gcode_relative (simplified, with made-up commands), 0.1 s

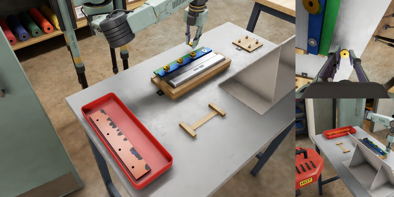R 516 322 47, 0 0 -100, -87 -49 0, 24. Base. Camera 1213 -238 603, -62 30 -73, 45 89 -1

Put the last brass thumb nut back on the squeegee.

G91 G1 X0.0 Y-0.1 Z10.3 A0.1 B0.0 C10.7 S14.9
